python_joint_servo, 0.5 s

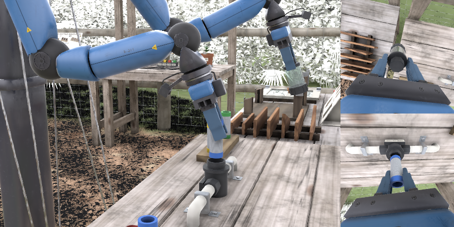R joints -17 13 92 0 -83 0, 570 -65 149, 35 10 -93, -29 96 0, 30. L joints 23 28 88 0 -97 165, 617 440 255, 31 13 -94, 14 -99 -9, 51. Torso joints 845. Base. Camera 912 -959 402, -45 87 -21, 89 46 -1
right.servo_j([-0.299, 0.219, 1.608, -0.003, -1.453, 0.002])
right.gripper.move(0.030)
left.servo_j([0.398, 0.495, 1.536, 0.004, -1.685, 2.872])
left.gripper.move(0.051)
torso.move(0.845)
base.move(0.000, 0.000, 0.000)

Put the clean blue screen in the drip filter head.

right.servo_j([-0.302, 0.217, 1.584, -0.003, -1.428, 0.004])
right.gripper.move(0.018)
left.servo_j([0.398, 0.495, 1.538, 0.004, -1.686, 2.872])
left.gripper.move(0.037)
